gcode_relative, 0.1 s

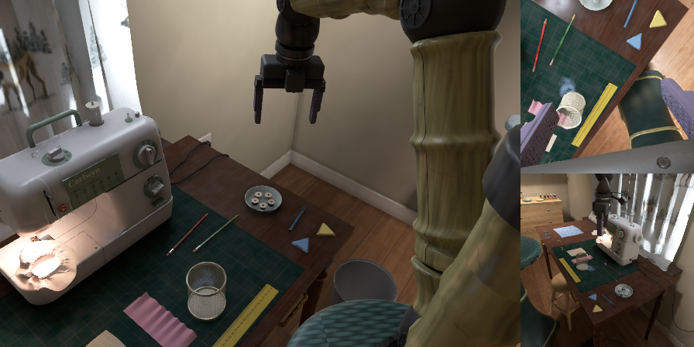R 530 125 374, 0 0 -100, 0 -100 0, 101. Camera -165 296 812, 76 -14 -64, -13 -99 7

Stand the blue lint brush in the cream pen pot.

G91 G1 X6.1 Y-7.5 Z-15.8 A0.5 B1.8 C-1.3 S80.0
